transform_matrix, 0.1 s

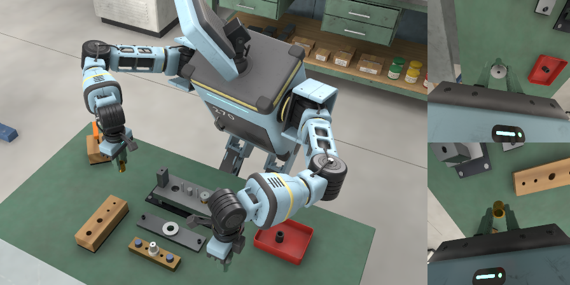R 500 -195 162, 0 -2 -100, 99 15 -1, 25. L 620 317 224, 0 0 -100, -99 -14 0, 31. Base. Camera 1128 655 1212, -58 -43 -69, -60 80 0
right matrix: -0.154 0.988 -0.003 0.500 0.988 0.153 -0.016 -0.195 -0.016 -0.005 -1.000 0.162; gripper: 0.025
left matrix: 0.135 -0.991 -0.003 0.620 -0.991 -0.135 0.000 0.317 0.000 0.003 -1.000 0.224; gripper: 0.031
base: 0.000 0.000 0.000

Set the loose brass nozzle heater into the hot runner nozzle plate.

right matrix: -0.163 0.987 -0.006 0.469 0.987 0.163 -0.009 -0.143 -0.008 -0.008 -1.000 0.179; gripper: 0.021
left matrix: 0.135 -0.991 -0.003 0.620 -0.991 -0.135 -0.001 0.316 0.001 0.003 -1.000 0.225; gripper: 0.026
